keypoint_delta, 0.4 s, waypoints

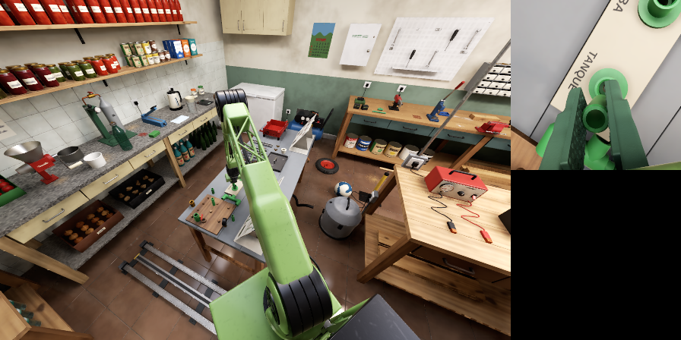R -173 947 915, -14 91 40, 94 0 34, 18. Base. Camera 1041, 0 67 74, 100 0 0

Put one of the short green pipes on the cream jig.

R504509512517499507484499495 B500500500
